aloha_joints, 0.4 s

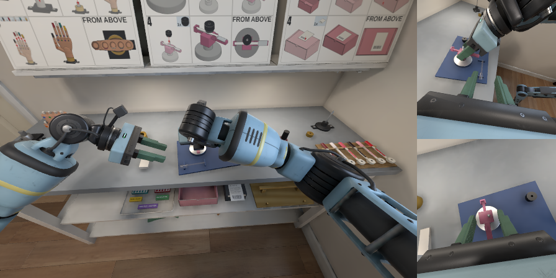R joints 103 7 -69 91 -145 93 64, 613 29 841, 57 6 -82, 10 -99 0, 48. L joints 77 44 -34 107 -78 71 -40, 520 132 884, 8 -84 -53, -99 -11 2, 38. Torso joints 305. Base. Head -1 43. Camera 228 -2 1210, 73 -2 -68, -3 -100 0
[1.350, 0.776, -0.597, 1.873, -1.369, 1.235, -0.696, 0.35, 1.794, 0.124, -1.205, 1.581, -2.522, 1.629, 1.122, 0.43, 0.305, 0.000, 0.000, 0.000, -0.026, 0.752]

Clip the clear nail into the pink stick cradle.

[1.528, 0.635, -0.845, 1.840, -1.707, 1.337, -0.432, 0.25, 1.857, 0.308, -1.200, 1.857, -2.398, 1.634, 1.094, 0.43, 0.305, 0.000, 0.000, 0.000, -0.027, 0.749]
